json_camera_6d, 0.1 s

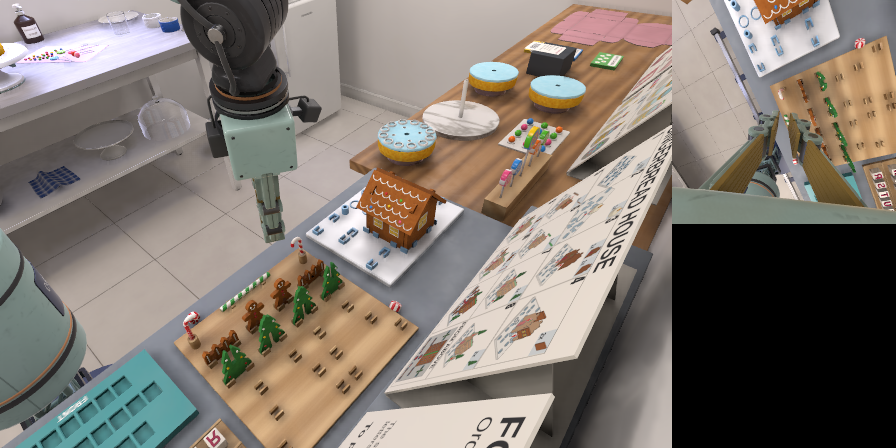R -106 -1 672, -2 63 78, 29 75 -60, 19. Base. Camera 1494, -6 -74 -67
{"arm": {"position": [-0.106, -0.001, 0.672], "rotation": [0.957, -0.211, 0.197, 0.288, 0.748, -0.597], "gripper": 0.019}, "base": [0.000, 0.000, 0.000]}

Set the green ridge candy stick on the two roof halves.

{"arm": {"position": [-0.138, 0.021, 0.671], "rotation": [0.841, -0.391, 0.373, 0.540, 0.597, -0.593], "gripper": 0.019}, "base": [0.000, 0.000, 0.000]}
